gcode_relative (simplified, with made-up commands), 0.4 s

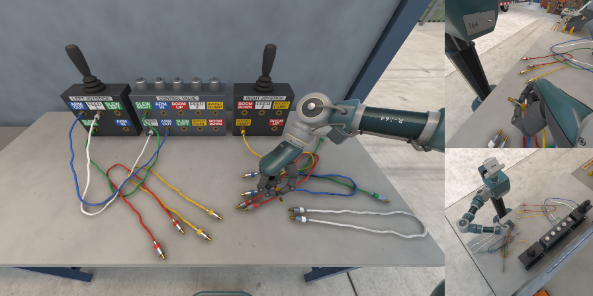R 347 -149 109, -44 -17 -88, -16 98 -11, 1, tips 19 37 106, 18 62 107, 6 45 63, -10 43 56, -22 42 51. Base. Head 0 47. Camera 132 -4 520, 68 0 -73, 0 -100 0

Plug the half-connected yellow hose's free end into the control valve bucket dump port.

G91 G1 X57.2 Y-18.5 Z46.2 A-2.4 B-0.1 C21.0 S0.0
M100 (thumb) 0.1 3.1 -3.9
M100 (index) 1.1 -3.1 -4.1
